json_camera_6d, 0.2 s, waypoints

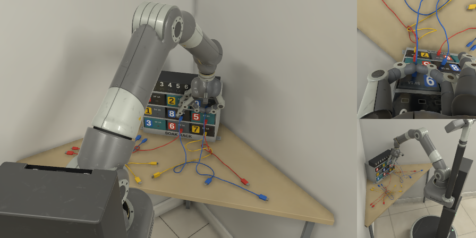R 106 -30 1354, 2 71 71, -99 -8 11, 0, tips 0 -12 160, 30 105 171, 0 7 162, -30 104 171. Base. Camera 955, -1 -81 -59
{"arm": {"position": [0.106, -0.030, 1.354], "rotation": [-0.136, 0.701, -0.700, -0.990, -0.080, 0.112], "gripper": 0.000, "thumb": [0.000, -0.012, 0.160], "index": [0.030, 0.105, 0.171], "middle": [0.000, 0.007, 0.162], "ring": [-0.030, 0.104, 0.171]}, "base": [0.000, 0.000, 0.000]}

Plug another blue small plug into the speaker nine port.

{"arm": {"position": [0.107, -0.033, 1.356], "rotation": [-0.129, 0.715, -0.687, -0.991, -0.073, 0.110], "gripper": 0.000, "thumb": [0.000, -0.005, 0.153], "index": [0.030, 0.113, 0.166], "middle": [0.000, -0.005, 0.151], "ring": [-0.030, 0.113, 0.166]}, "base": [0.000, 0.000, 0.000]}
